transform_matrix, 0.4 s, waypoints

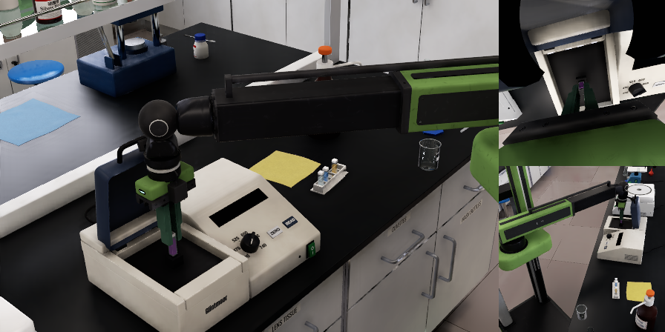R 136 831 968, 0 0 -100, 56 -83 0, 12. Camera -1068 906 1813, 85 -17 -50, -21 -98 -3
matrix: 0.827 0.563 -0.002 0.136 0.563 -0.827 -0.002 0.831 -0.003 0.000 -1.000 0.968; gripper: 0.012

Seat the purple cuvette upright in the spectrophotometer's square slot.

matrix: 0.827 0.562 -0.002 0.136 0.562 -0.827 -0.002 0.831 -0.003 0.000 -1.000 0.962; gripper: 0.009
